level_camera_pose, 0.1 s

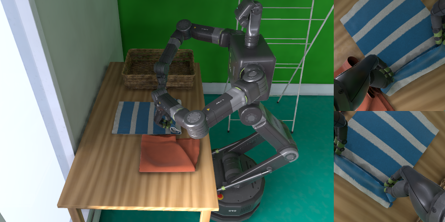R 13 1036 1392, 64 76 -10, -76 64 -6, 0, tips 15 37 126, 23 52 126, 6 50 126, -13 47 121, -27 49 110. L 11 1036 1203, 65 76 8, 76 -64 -9, 0, tips 14 -36 125, 19 -52 125, 2 -50 126, -12 -47 122, -28 -49 110. Base. Camera 1080, 0 62 78, 100 0 0
R503759598564576490424564494000t500500500i500500500m500500500r500500500l500500500 L503759551565576508576436491000t500500500i500500500m500500500r500500500l500500500 B500500500

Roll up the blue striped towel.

R502760598562577489422562494000t505538481i497479490m499491495 L501760551563577508578438491000t506466483i501517492m502510495
